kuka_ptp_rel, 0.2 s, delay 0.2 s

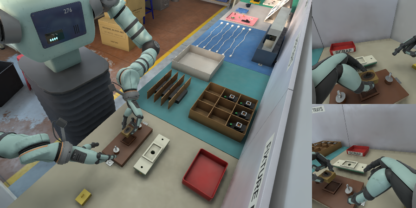R joints 21 44 -21 103 87 -54 45, 483 -158 96, -10 73 -67, 99 13 -1, 46, tips 13 -1 105, 13 79 106, 5 36 62. L joints 39 29 -56 108 26 -64 120, 466 -39 80, 10 -69 -72, -99 -14 0, 14, tips 13 -21 104, 13 -58 105, 5 -36 57. Torso joints 275. Base. Camera 817 -309 657, -45 55 -71, 75 66 3

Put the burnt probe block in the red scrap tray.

R: PTP_REL {A1 0.01, A2 0.08, A3 0.02, A4 0.10, A5 0.02, A6 -0.04, A7 0.12}
R: GRIP(46.3)
L: GRIP(0.0)
L: SET_middle({middle_x 0.0, middle_y -0.1, middle_z -2.2})
